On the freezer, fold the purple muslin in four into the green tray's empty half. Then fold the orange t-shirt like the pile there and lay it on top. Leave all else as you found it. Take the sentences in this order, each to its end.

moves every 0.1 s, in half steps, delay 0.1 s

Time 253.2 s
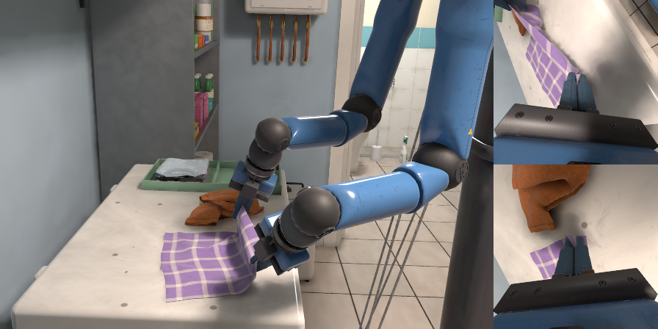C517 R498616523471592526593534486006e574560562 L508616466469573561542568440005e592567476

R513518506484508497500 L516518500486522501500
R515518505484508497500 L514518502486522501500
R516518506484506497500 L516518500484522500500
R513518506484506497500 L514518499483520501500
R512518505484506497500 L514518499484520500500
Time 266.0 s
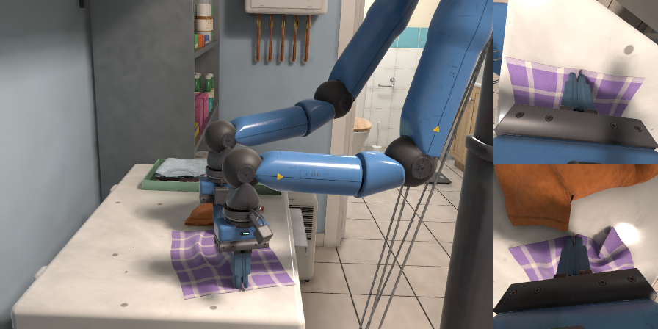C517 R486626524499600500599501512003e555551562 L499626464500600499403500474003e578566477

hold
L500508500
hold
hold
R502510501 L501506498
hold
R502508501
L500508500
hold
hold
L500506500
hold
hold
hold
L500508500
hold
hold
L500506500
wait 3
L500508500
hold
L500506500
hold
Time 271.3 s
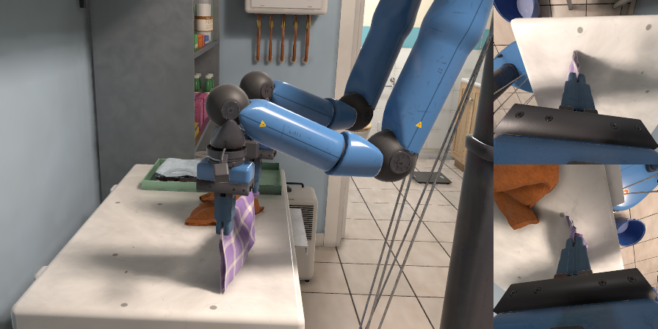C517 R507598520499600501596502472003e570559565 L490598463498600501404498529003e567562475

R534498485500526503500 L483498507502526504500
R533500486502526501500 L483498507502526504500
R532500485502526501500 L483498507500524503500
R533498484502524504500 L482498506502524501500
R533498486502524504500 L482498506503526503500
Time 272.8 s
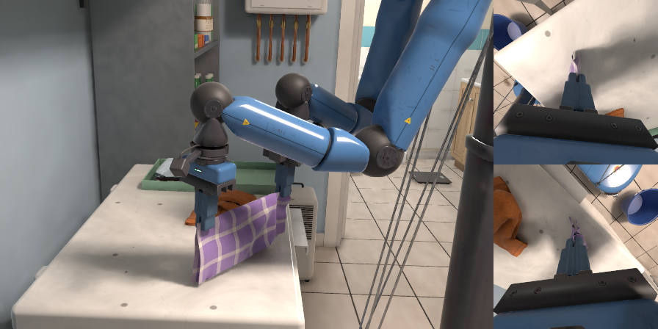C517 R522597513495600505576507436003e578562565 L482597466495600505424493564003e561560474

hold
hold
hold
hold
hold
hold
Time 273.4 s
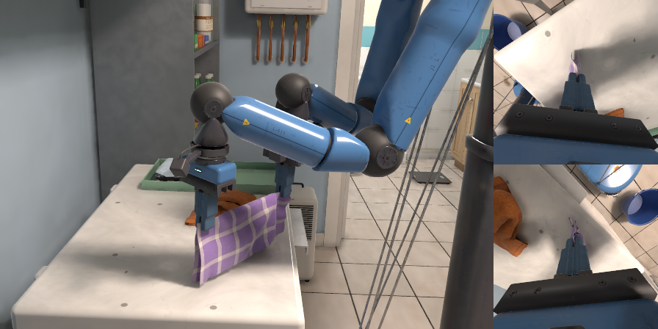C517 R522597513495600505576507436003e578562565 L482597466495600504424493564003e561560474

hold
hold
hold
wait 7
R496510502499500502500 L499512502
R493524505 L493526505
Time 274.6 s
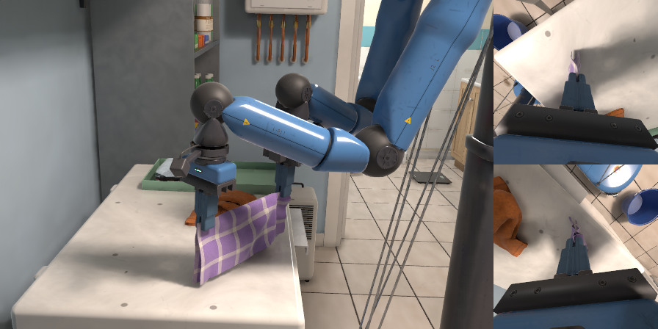C517 R522597513495600505576507436003e578562565 L482597466495600504424493564003e561560474

R487530512 L487532512500502497500
R479530519497500497500 L479530519497502497500
R473532522 L473532522495500496500
R471532525497500497500 L471532525
R471532525497500497500 L471530525497500497500
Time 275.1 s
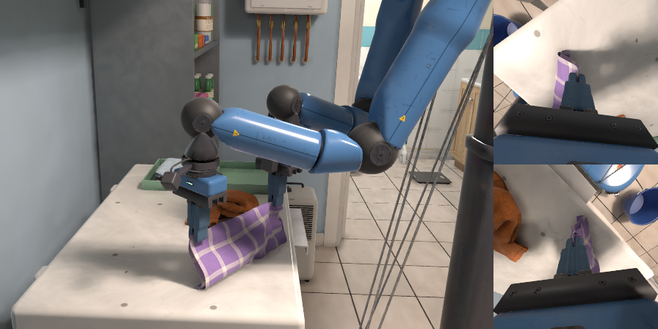C517 R517606517496600503577504436003e577562568 L477606470497600503424496565003e556558476

R472532523497500497500 L473532525497500497500
R472530523495500496500 L472530523497500497500
R472528523495500496500 L472530523497500495500
R472530523495500496500 L471530525497500495500
R473530525497500495500 L471528525495500496500
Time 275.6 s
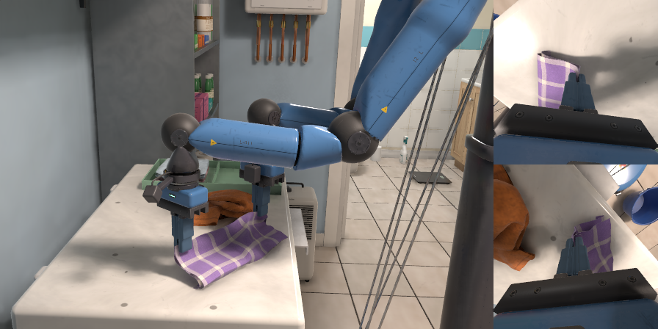C517 R509615524500600499577499436003e574562569 L469615477502600500424502565003e547553479

R473528525497500495500 L473526522495500496500
R474524520495500496500 L476524522495500496500
R477524520495500496500 L476524522495500496500
R479522519495500496518 L477522517495500496518
R485514511 L485514511
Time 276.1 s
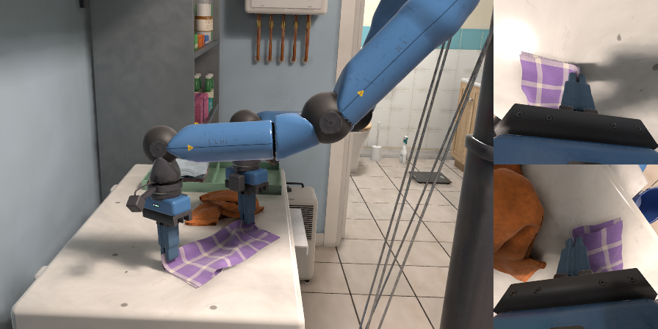C517 R502623530505600495577493436003e568560570 L462623483506600495424508564003e534543482

L496504505
R502500501
R503498500500500500500
hold
hold
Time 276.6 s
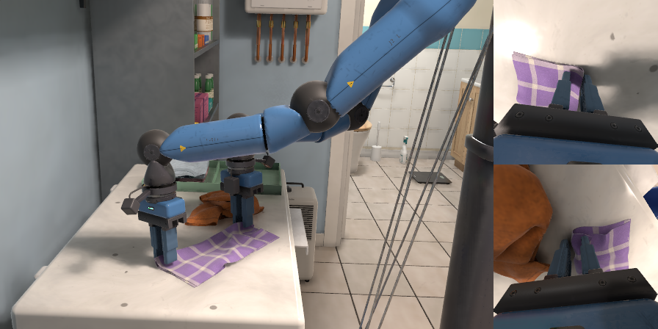C517 R500624531506600494577492436021e568560571 L461624484507600494424509564021e533542483

R499500502
hold
hold
R500498500500500500503 L499498502
R496494505502500501503 L495494506502500501500
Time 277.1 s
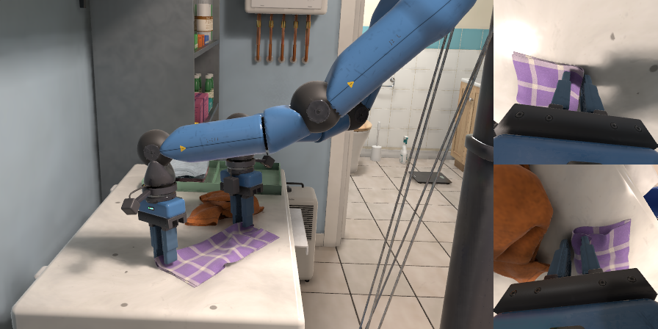C517 R500624531506600494577492436021e568560571 L461624484507600494424509564021e533542483

R492490509503500503503 L491490508503500503500
R489490509503500503503 L489488509503500503500
R489486509503500503531 L489486509503500503531
R491476508505500507500 L491474508505500507500
R493464505506500508500 L493464505506500508500
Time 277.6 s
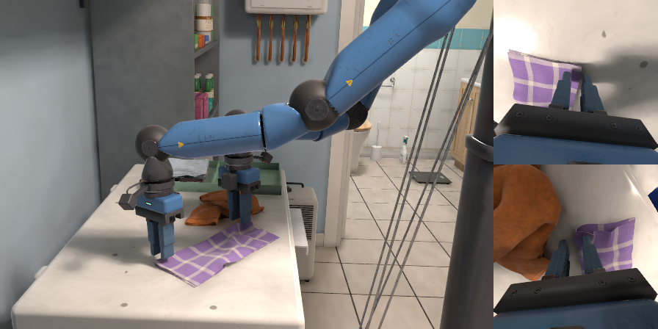C517 R498621533503600497577495436040e567560571 L458621486504600497424505564021e534542483

R497458503508500509500 L497460503506500508500
R497460503508500509500 L497460503506500508500
R499478502 L500476503506500505500
R499494502
hold
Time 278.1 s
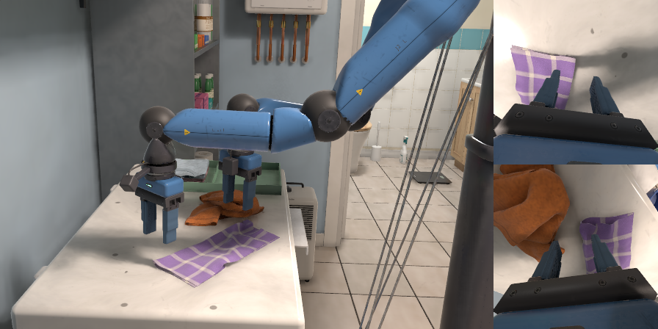C517 R497612534497600502577504436052e569560570 L457612487498600503424496564052e538546482

hold
hold
hold
R501498498
R501498498
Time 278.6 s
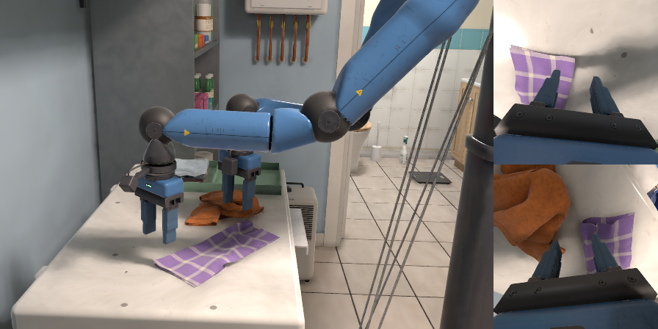C517 R496612534497600502577503436052e569560570 L457612487498600503424497564052e538546482

hold
hold
R497498492500486500500 L514496499501486498500
R495496485497472500500 L531494498503472497500
R492496482496466499500 L538492496504468498500
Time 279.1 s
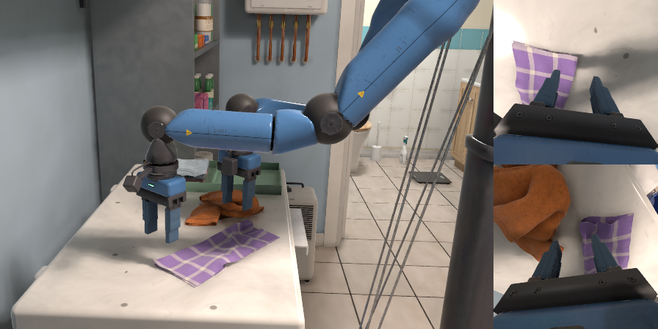C517 R496612532497600501583503444052e568560570 L460612487499600503417497556052e541549482

R493496483496466499500 L538492496504468498500
R492496482497466500500 L537492497505468497500
R492496482497466500500 L537494497505468497500
R490496484496466499500 L537494497505468497500
R492496485496468499500 L537492497505468497500
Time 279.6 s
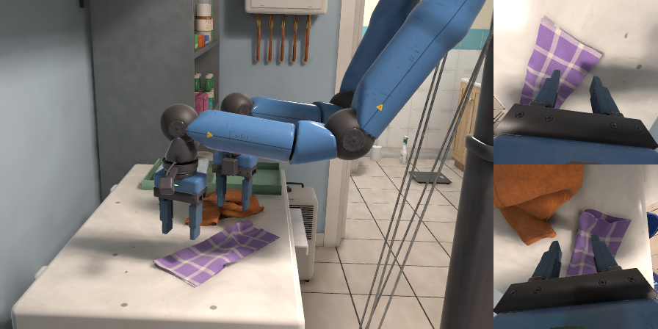C517 R493611527498600496597501474052e565558568 L470610486499600508404497528052e551555480

R492496485497468500500 L537492497504468495500
R493496483497466500500 L537494497504468495500
R493496483496466499500 L537494497504468498500
R493494483496468499500 L537492497504468498500
R493496483497468500500 L537492497505468497500
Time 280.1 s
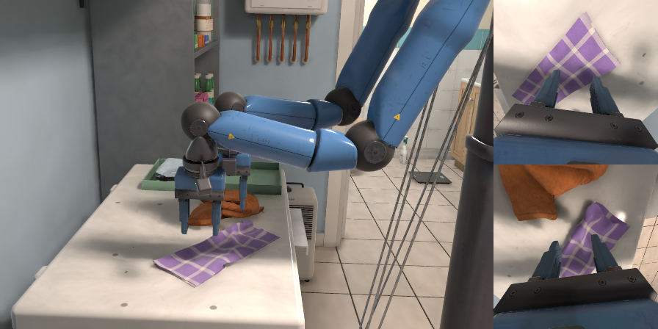C517 R491610523501600493600500505052e561556566 L480608485498599511400498497052e561560479

R492496482497466500500 L535492499505468497500
R489496482496468499500 L533492502504468498500
R487494481496470499500 L529492504504470501500
R486492480497472500500 L529492504504470501500
R487494478498472499500 L530492505504470501500
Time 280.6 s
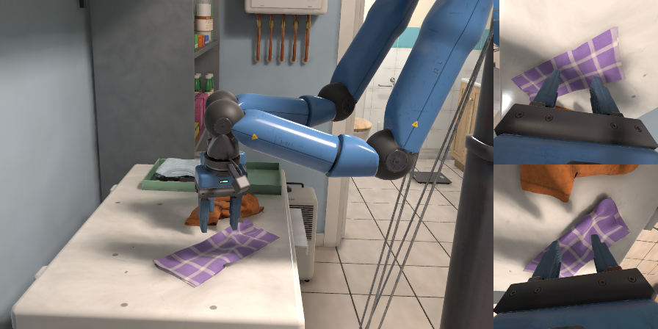C517 R488609518504599491594500535052e556552562 L489605485495599515405500468052e570564479

R487494478497472497500 L529492506503470503500
R486494480496472499500 L529492506503470503500
R486494480497472500500 L529492506504470501500
R486494480498472499500 L529492506506470502500
R486492480497472497500 L529492504505472504500
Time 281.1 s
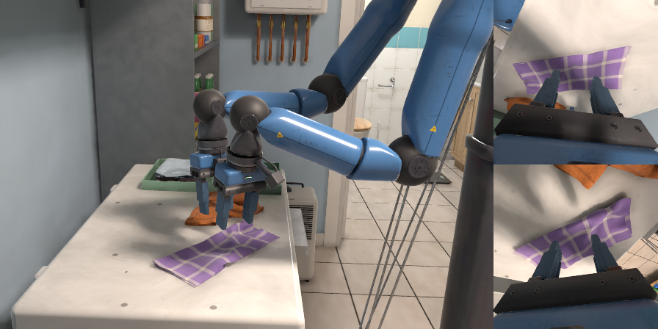C517 R484608512508599490581499559052e549545558 L497603487488598516419499442052e581566479

R487492478496472499500 L529490504503472503500
R487494478497472500500 L529490504504470501500
R487494481498472499500 L527492505504472501500
R491496489498484499500 L517496504503482500500
hold
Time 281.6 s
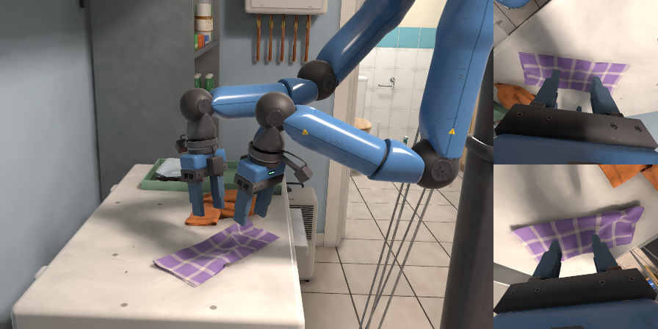C517 R481606507512599490565500576052e542537553 L504601488482597516436500424052e591567480

R500500500 L500500500500500500500
R500498500500500500500
R500500500
R500510500e502512501 L500510500e500510500
R502526501e502530501 L500526500e500526500
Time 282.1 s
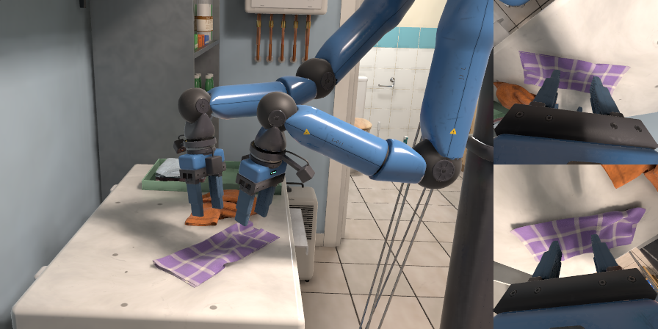C517 R481607507512599490565500576052e542538553 L504602488482597516436500424052e591568480

R502540501e502540501 L500540500e503538500
R498546499e500540500 L500546500e503540500
R498546499e498540499 L500546500e503542500
R500538500e500544500 L500538500e500542500
R500522500e502538501 L500522500e497534500
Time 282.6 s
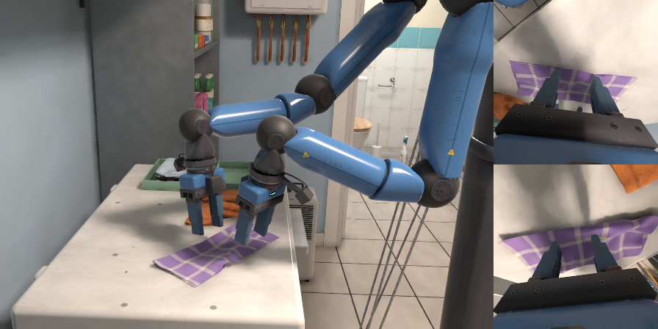C517 R481619507512599490565500576052e542549553 L504614488482597516436500424052e591579480

Re502516501
hold
hold
hold
hold
R502510501
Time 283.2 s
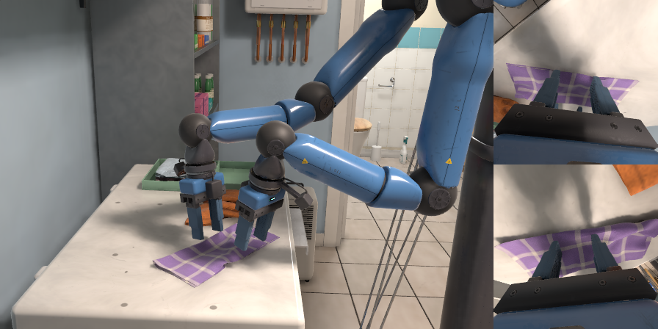C517 R481620507512599490565500576052e542551553 L504615488482597516436500424052e591581479

R503520503
R503524503
R503520503
R503512503
hold
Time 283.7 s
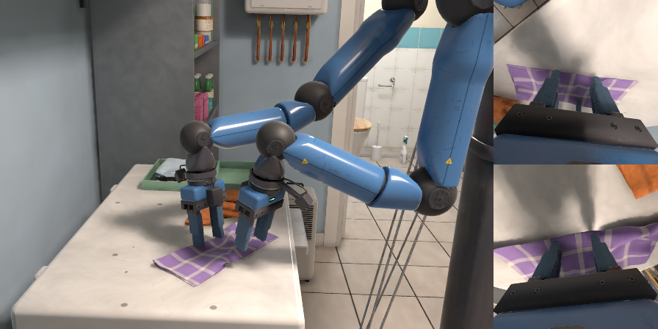C517 R481624508512599490565500576052e542551553 L504615488482597516436500424052e591581479

hold
R500500500
R500500500500498500500
R500502500
R500504500
hold
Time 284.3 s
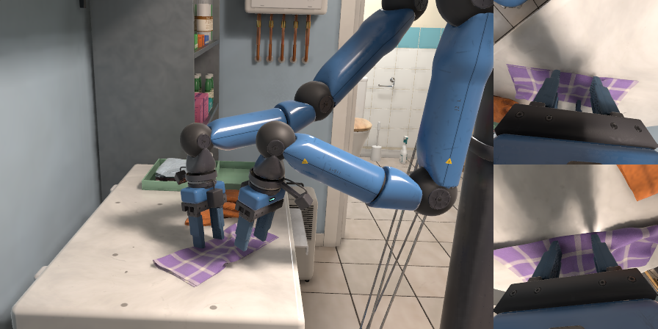C517 R481625508512599490564500577052e542551553 L504615488482597516436500424052e591581479

R501502498
R501504498
hold
R502506501
hold
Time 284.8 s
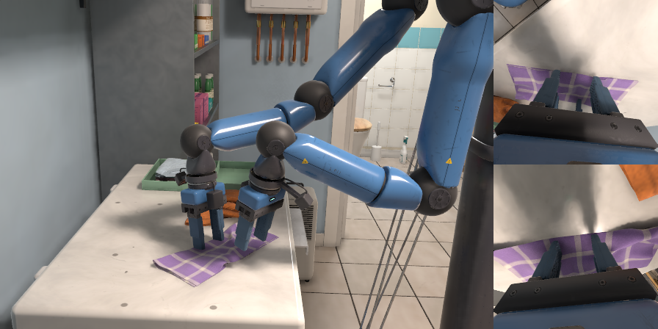C517 R481626507512599490564500577052e541550553 L504615488482597516435500424052e591581480

R502506501500500500500
hold
hold
R503506500500500500490
hold
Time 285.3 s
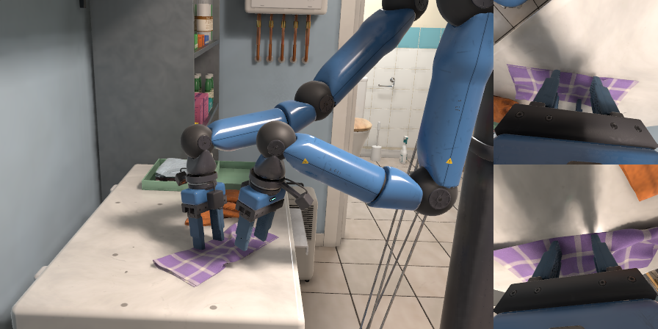C517 R481626507512599490564500577052e542551553 L504615488482597516436500424052e591581479

hold
hold
hold
hold
R502506501500500500492
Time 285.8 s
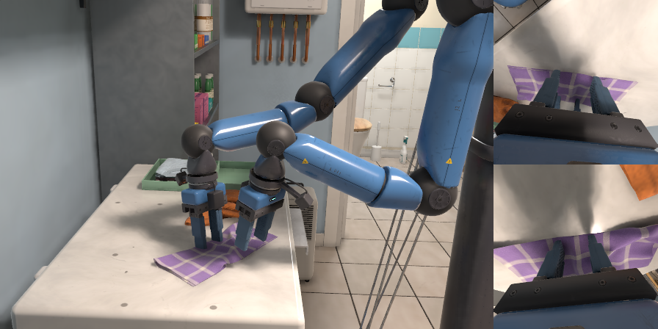C517 R481626507511599490564501577042e542551553 L504615488482597516436500424052e591581479

hold
hold
hold
R500506500500500497491
hold
hold
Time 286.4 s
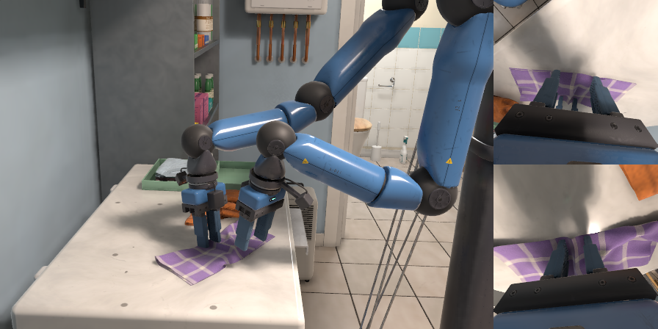C517 R481626507512599490564500577025e542550553 L504615488482597516436500424052e591581479

R502506501
R502506501500500500492
hold
R502508501
hold
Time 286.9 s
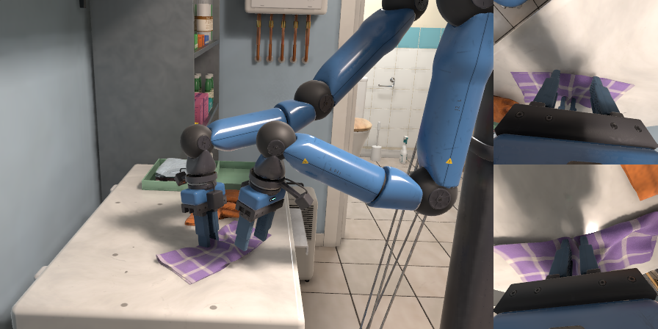C517 R481626507512599490564500577017e541550553 L504615488482597516436500424052e591581479

hold
hold
R503506503
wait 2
R502508501
hold
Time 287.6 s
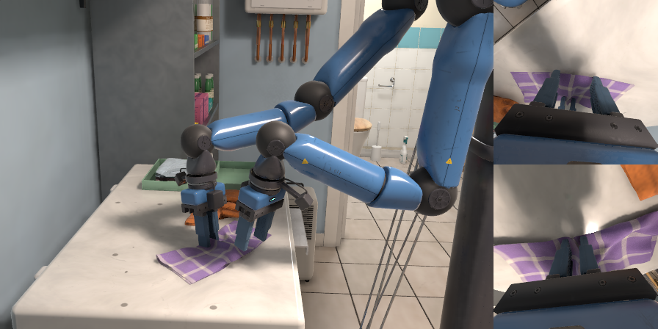C517 R481626507512599490564500577017e541550553 L504615488482597516436500424052e591581479

hold
R502506501
hold
hold
R503508503
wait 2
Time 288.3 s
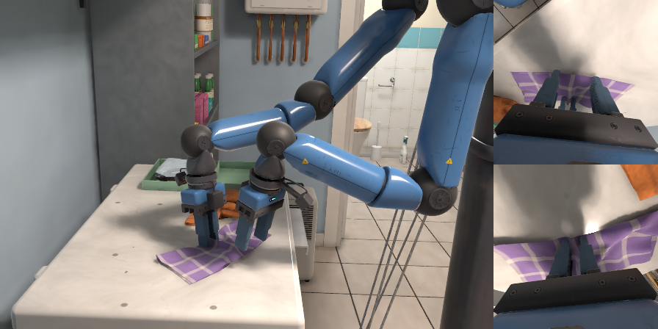C517 R481626507512599490564500577017e542550553 L504615488482597516436500424052e591581479

R502506501
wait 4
R503508503
hold
hold
R502506501
hold
hold
hold
R503508503
hold
hold
R502506501
hold
hold
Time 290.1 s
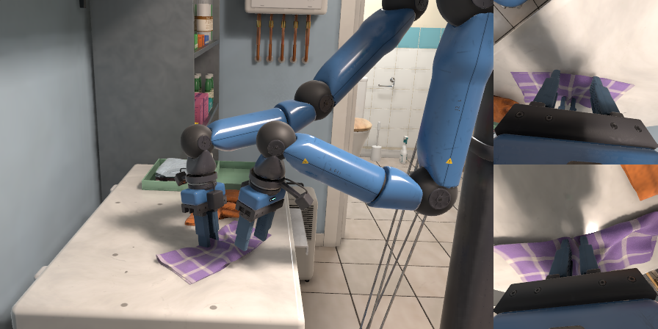C517 R481626507512599490564500577017e541550553 L504615488482597516436500424052e591581479

R503508503
hold
hold
R502506501
hold
hold
R503508503
hold
hold
R502506501
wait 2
R503508503
hold
R503506503500500500492
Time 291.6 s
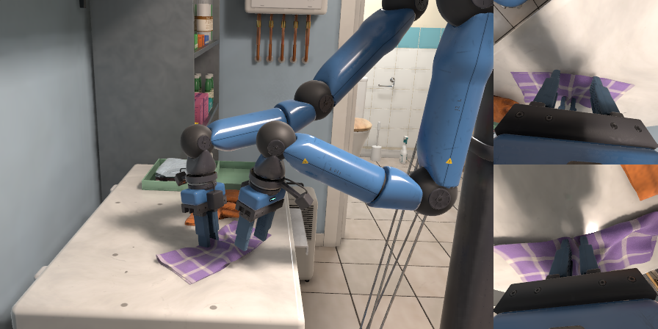C517 R481626507512599490564500577017e542550553 L504615488482597516436500424052e591581479

hold
R502508501
hold
R502506501
hold
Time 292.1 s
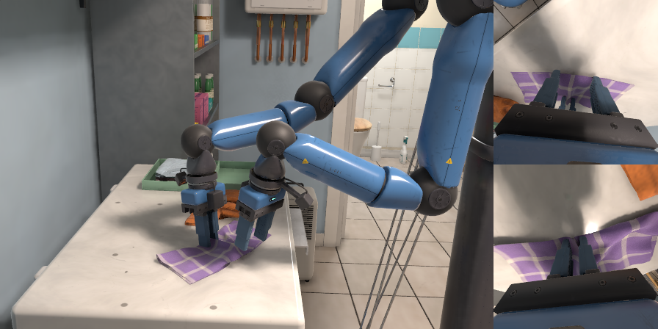C517 R481626507511599490564501577010e542551553 L504615488482597516436500424052e591581479

R503506503501500498495
R503506503501500498495
hold
R503508503
hold
R503506503500502500490
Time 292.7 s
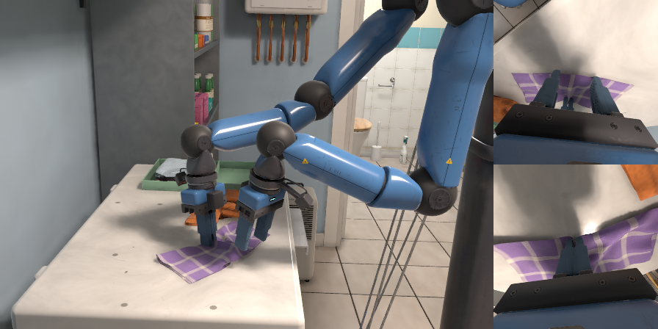C517 R481626507511599490564500577004e542550553 L504615488482597516436500424052e591581479

hold
R503508503
hold
hold
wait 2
R499500504
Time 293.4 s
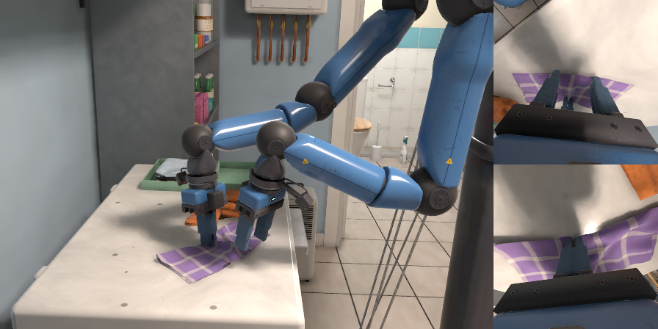C517 R481626507511599490565501576004e542551553 L504615488482597516436500424052e591581479

R496492507 L496500502
R493484508 L495500503
R493482508 L496500505
R491484508 L496500505
R489488509 L495500506
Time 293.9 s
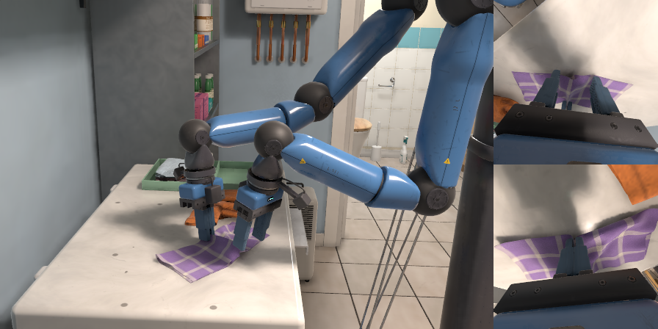C517 R479623509511599490565500576004e541551554 L503615489482597516436500424052e590581480

R488490511 L493500508
R487492512 L492500506
R487494512 L492502506
R488492511 L492502506
R486490509 L492500506
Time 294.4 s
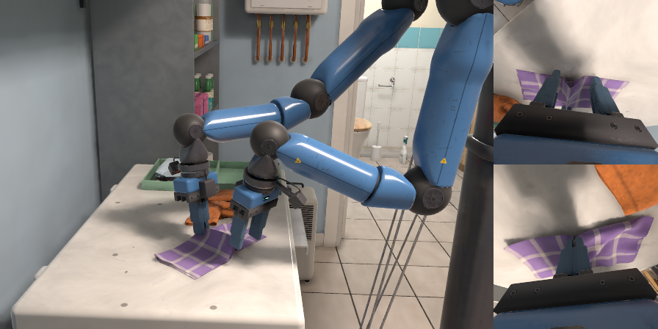C517 R476620512512599490565500576004e539549555 L501615490482597516435500424052e588581480

R486492509 L493500508
R492496506 L496500505
hold
hold
hold
L488506511
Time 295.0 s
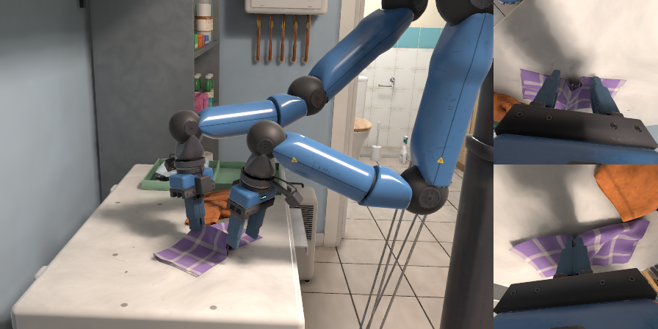C517 R474619514511599490565500576004e538548555 L500615491482597516436500424052e587581480

L474510520
L468512525498500499500
L471512525
L480518517
R502498501 L491522508
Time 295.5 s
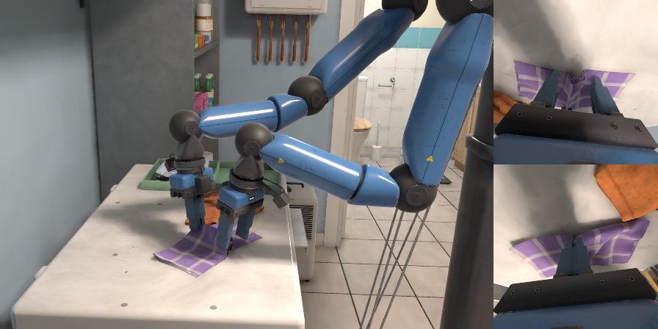C517 R474619514511599490565500576004e538548555 L493619497483597515436500424052e580580481

L496524505
L496522505499500502500
L497514503
hold
R500500500
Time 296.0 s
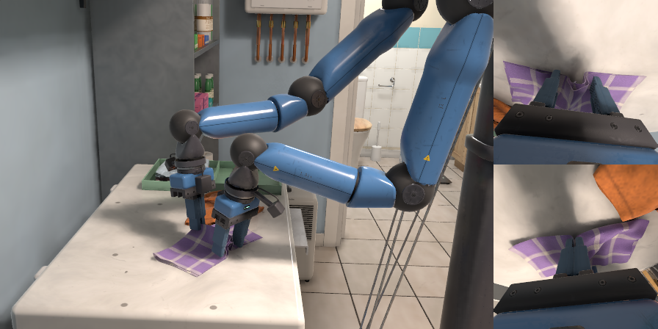C517 R474619514511599490565500576004e538548555 L492624498483597514436500424052e580580481

L500500500500500500488
hold
hold
hold
hold
hold
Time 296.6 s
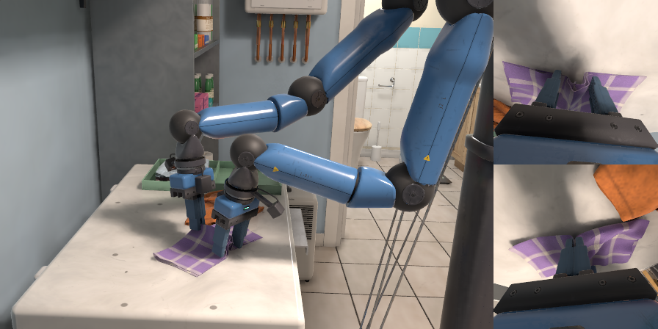C517 R474619514511599490565500576004e538548555 L492624498483597514436500424040e580580481

L500498500500500500488
hold
L500500500500500500490
hold
L500500500500500500497
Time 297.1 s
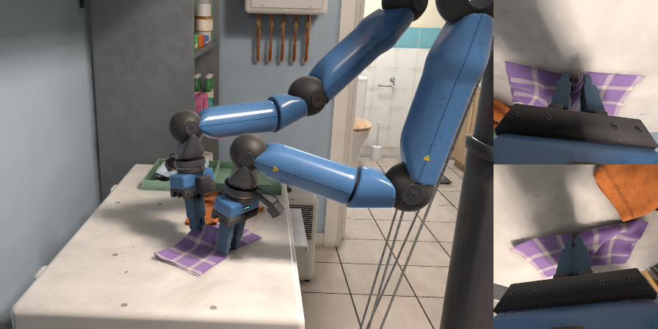C517 R474619514511599490565500576004e538548555 L492624498483597514436500424017e580580481

hold
L500498500500500500494
hold
L502500501500500500495
hold
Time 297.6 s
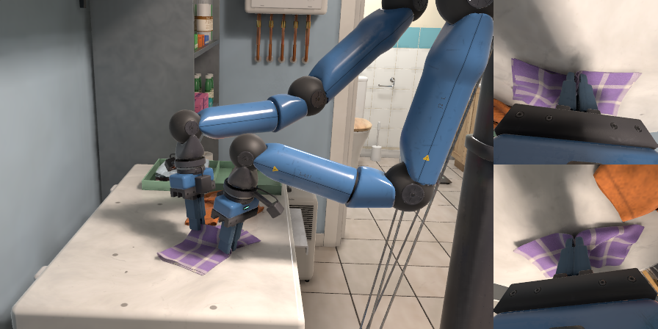C517 R474619514511599490565500576004e538548555 L491624498483597514436500424007e580580481

L501500498
hold
hold
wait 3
R500494500 L500494500
R500482500e497480500 L500482500e500482500
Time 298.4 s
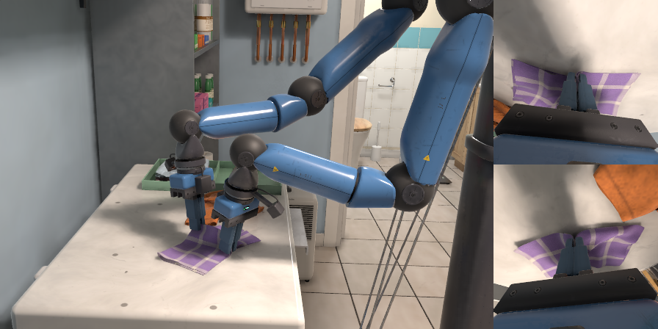C517 R474619514511599490565500576004e538548555 L492624498483597514436500424006e580580481

R500466500e497460500 L500464500e501464498
R500454500e497454500 L502454501e500456500
R502452501e502460501 L502452501e500458500
R502456501e500460500 L500456500e500460500
R502468501e497456500 L500468500e503460500
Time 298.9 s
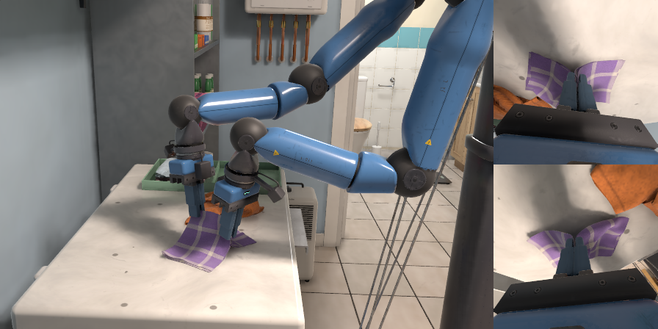C517 R474610514511599490565500576004e538540555 L492614498483597514436500424006e580571481

R500484500 L500484500
hold
hold
L500498500
hold
